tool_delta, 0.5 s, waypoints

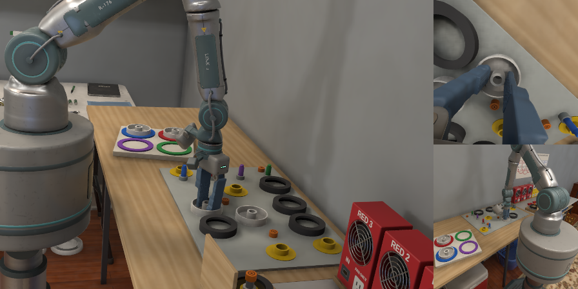R 38 650 1362, 0 100 0, -64 0 77, 31. Base. Camera 676, 4 33 94, 99 -11 0

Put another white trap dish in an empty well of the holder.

R500500501500500500469
